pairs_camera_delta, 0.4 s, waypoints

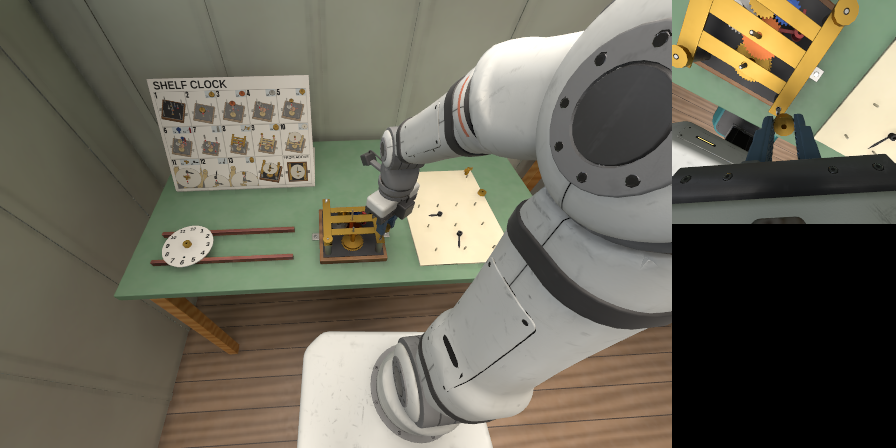R 118 5 636, 0 60 80, 76 -52 39, 22. Camera 625, 0 -60 -80

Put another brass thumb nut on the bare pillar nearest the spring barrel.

position x=-6 y=+11 z=+7 rotation rx=-0.2 ry=-16.9 rz=-22.1 grip=-21
